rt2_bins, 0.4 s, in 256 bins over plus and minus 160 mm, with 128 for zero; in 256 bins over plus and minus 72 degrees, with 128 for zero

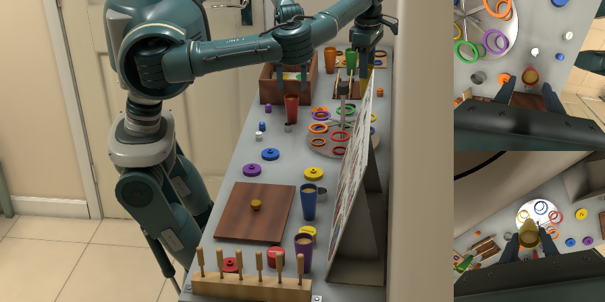R 563 -22 213, -1 0 -100, -48 -88 0, 40. L 377 106 120, -1 0 -100, -97 24 1, 54. Base. Camera 251 -1705 1009, -4 86 -52, 100 -1 -8

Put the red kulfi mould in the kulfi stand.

0 134 141 94 128 128 128 184 128 128 128 128 128 128 130 128 128 128
